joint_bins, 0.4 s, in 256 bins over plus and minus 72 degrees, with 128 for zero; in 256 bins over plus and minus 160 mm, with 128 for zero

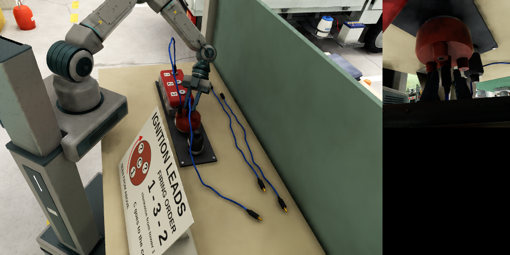R joints 4 62 -52 104 12 61 119, 290 -339 131, -70 -5 -71, 8 -100 0, 25. Torso joints 615. Base. Camera -521 -678 839, 68 27 -68, 43 -90 7

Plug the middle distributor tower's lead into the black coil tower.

126 126 127 126 127 130 127 57 128 128 128 128
